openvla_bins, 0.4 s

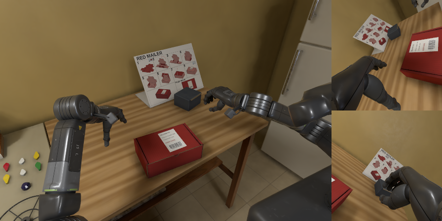R 184 -22 849, -31 41 86, -47 -85 24, 19, tips 15 29 125, 21 64 125, 4 63 125, -12 64 121, -27 66 109. L -181 73 727, 7 74 67, -35 65 -68, 96, tips 15 13 123, 21 -103 125, 4 -107 125, -12 -108 121, -28 -105 102. Base. Camera 1496, -2 -82 -57

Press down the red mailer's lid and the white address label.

102 156 116 139 127 134 50 128 128 128 128 128 128 128 128 128 128 128 128 128 128 128 179 119 157 119 151 174 255 128 128 128 128 128 128 128 128 128 128 128 128 128 128 128 128 128 128
